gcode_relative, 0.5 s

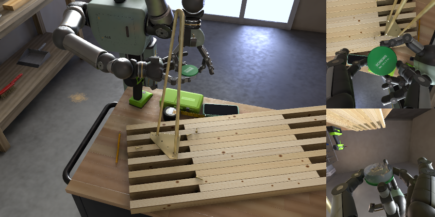R 482 437 261, -26 96 -7, -96 -26 0, 59, tips 0 -44 145, 23 88 140, 0 32 146, -23 88 140. L 477 450 278, 29 6 -96, 21 -98 0, 64, tips 0 45 145, 23 -79 145, 0 -37 146, -23 -82 144. Camera 1347 617 906, -70 -22 -69, -28 96 -1

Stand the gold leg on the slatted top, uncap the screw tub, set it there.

T1 G91 G1 X0.0 Y0.0 Z0.0 A0.0 B0.0 C0.0 S44.6
T1 M100 (index) 0.0 -5.4 3.2
T1 M100 (ring) 0.0 -5.4 3.2
T2 G91 G1 X-0.4 Y0.3 Z9.1 A0.0 B0.0 C0.0 S48.3
T2 M100 (thumb) 0.0 -16.4 -6.6
T2 M100 (index) 0.0 1.2 -0.2
T2 M100 (middle) 0.0 20.9 -12.8
T2 M100 (ring) 0.0 4.3 1.4
